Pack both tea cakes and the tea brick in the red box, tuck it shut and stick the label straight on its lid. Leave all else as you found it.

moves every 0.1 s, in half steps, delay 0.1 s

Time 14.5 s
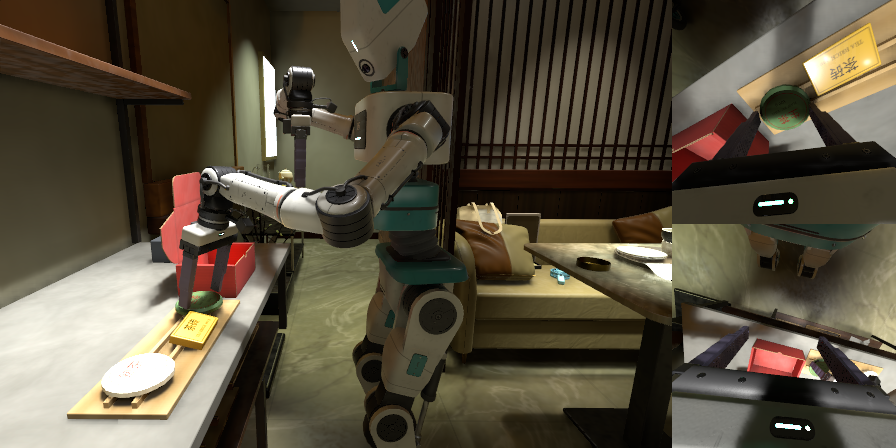C512 R477528502497600499515499401128e462472576 L427583443476597509465500406091e505529396

R479514537 L494470506500484500493
hold
R501500498502500501500 L501500498500500500493
hold
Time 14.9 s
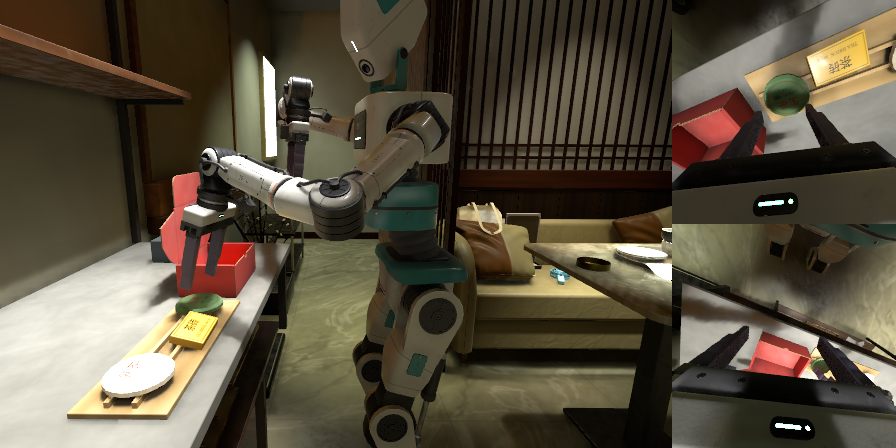C512 R472531511492600495525497403128e463475587 L426576444475597506475500403079e503527397

L499500502500500500493
L500500500
L500500500500500500493
hold
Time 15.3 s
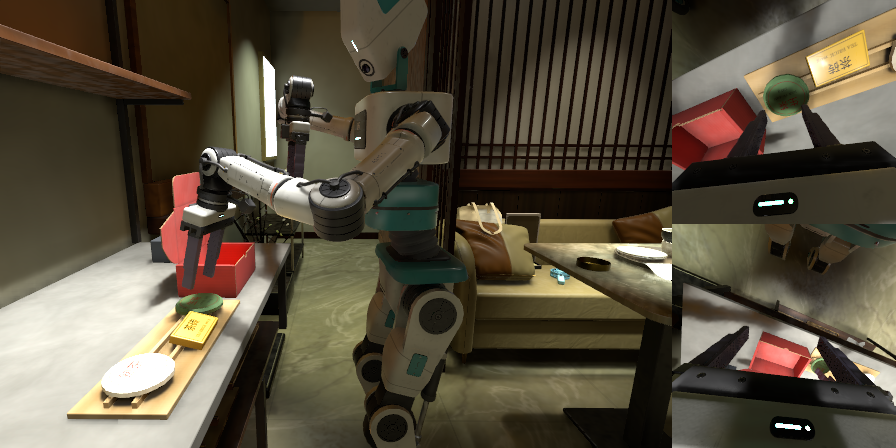C512 R472531511492600495525498403128e463475586 L426576444475597506475500403065e502527397

L500500500500500500493
hold
L500500500500500500493
hold
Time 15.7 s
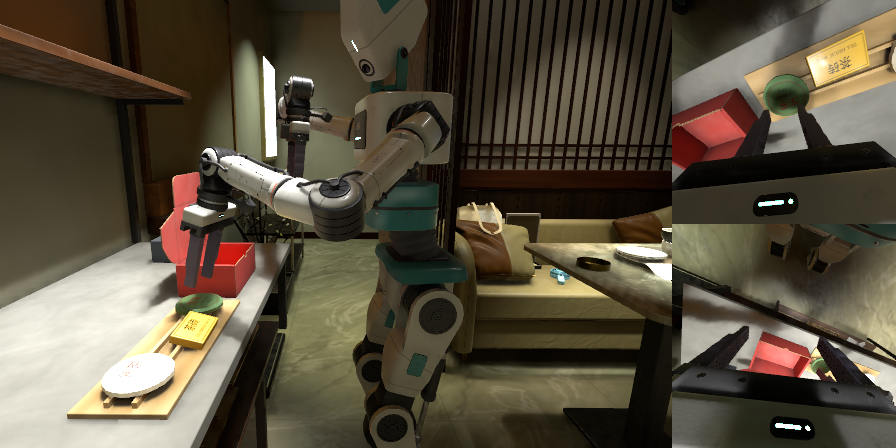C512 R472531511492600496525498403128e463475586 L426576444475597506475500403051e502527397

L500500500500500500493
hold
L500500500500500500493
hold
